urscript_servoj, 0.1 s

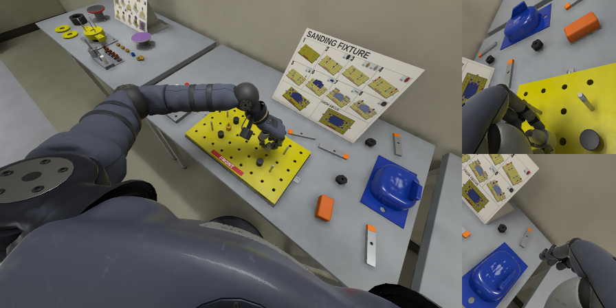R joints 82 111 -58 124 94 -73 21, 361 -469 318, 0 0 -100, 100 -8 0, 96, tips 15 -12 123, 21 106 124, 4 106 125, -13 107 122, -28 104 102. L joints 64 34 -78 109 75 -58 -10, 445 2 86, 0 0 -100, -17 98 1, 9, tips 15 -30 124, 15 -63 125, 7 -45 63, -10 -43 56, -22 -42 51. Torso joints 736. Base. Head 21 61. Camera 111 22 579, 45 17 -88, 36 -93 0
servoj([1.4250, 1.9433, -1.0142, 2.1652, 1.6345, -1.2761, 0.3619]) # right
rq_move(0) # right
set_thumb([0.015, -0.012, 0.123]) # right
set_index([0.021, 0.106, 0.124]) # right
set_middle([0.004, 0.106, 0.125]) # right
set_ring([-0.013, 0.107, 0.122]) # right
set_little([-0.028, 0.104, 0.102]) # right
servoj([1.1159, 0.6011, -1.3536, 1.9059, 1.3086, -1.0102, -0.1724]) # left
rq_move(232) # left
set_thumb([0.015, -0.030, 0.124]) # left
set_index([0.015, -0.063, 0.125]) # left
set_middle([0.007, -0.045, 0.063]) # left
set_ring([-0.010, -0.043, 0.056]) # left
set_little([-0.022, -0.042, 0.051]) # left
set_torso([0.736])
set_base([0.000, 0.000, 0.0000])
set_head([0.3640, 1.0679])

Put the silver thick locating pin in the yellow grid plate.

servoj([1.4253, 1.9438, -1.0132, 2.1669, 1.6351, -1.2767, 0.3633]) # right
servoj([1.0825, 0.5868, -1.3707, 1.8895, 1.2678, -0.9801, -0.1736]) # left
rq_move(255) # left
set_thumb([0.016, -0.045, 0.120]) # left
set_index([0.018, -0.047, 0.120]) # left
set_ring([-0.010, -0.043, 0.055]) # left
set_little([-0.021, -0.041, 0.051]) # left
